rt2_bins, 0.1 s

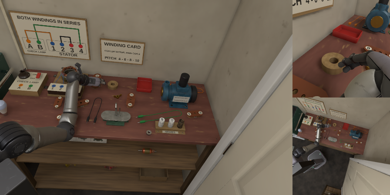R 269 -726 68, 39 -51 -77, -80 -60 0, 69, tips 12 -1 104, 20 80 106, 5 80 105, -8 34 56. Base. Camera -467 -92 921, 36 -61 -71, -80 -60 12

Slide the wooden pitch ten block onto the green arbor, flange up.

0 134 126 125 128 128 128 37 128 128 128 128 128 128 128 128 128 128 128 128 128 128 128
